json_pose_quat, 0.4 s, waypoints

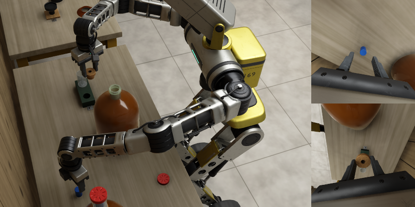R 479 -150 938, 0 0 -100, 90 43 0, 41. L 605 229 780, 0 0 -100, -44 90 0, 54. Base. Camera 568 1033 2079, -19 -63 -75, -96 27 2
{"right": {"position": [0.479, -0.150, 0.938], "rotation": [0.000, -0.534, -0.846, 0.000], "gripper": 0.041}, "left": {"position": [0.605, 0.229, 0.780], "rotation": [0.001, -0.225, 0.974, -0.001], "gripper": 0.054}, "base": [0.000, 0.000, 0.000]}

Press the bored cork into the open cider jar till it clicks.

{"right": {"position": [0.444, -0.054, 1.039], "rotation": [-0.001, -0.491, -0.871, -0.002], "gripper": 0.031}}
